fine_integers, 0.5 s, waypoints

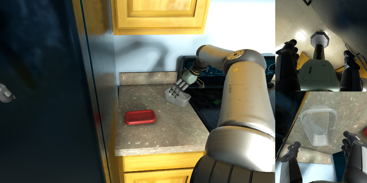R 438 -845 1013, 46 0 -89, 1 100 0, 121, tips 0 -70 145, 23 68 147, 0 68 147, -23 68 147. L 411 -8 1331, 0 0 -100, 0 -100 0, 126, tips 0 76 145, 23 -74 147, 0 -74 147, -23 -74 147. Camera 113 -72 1452, 57 -66 -50, -76 -66 0
43805,-84500,101340,84,26664,13,12087,0,-7029,14534,2303,6828,14694,0,6828,14694,-2303,6828,14694,41094,-816,133098,-31403,-17,40,12610,0,7574,14486,2303,-7408,14653,0,-7408,14653,-2303,-7408,14653

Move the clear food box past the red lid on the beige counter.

43765,-84336,96443,413,26628,-104,11156,0,-6303,14612,2303,6416,14716,0,6415,14716,-2303,6415,14716,41085,-875,133102,-31410,-15,23,12610,0,7574,14486,2303,-7408,14653,0,-7408,14653,-2303,-7408,14653
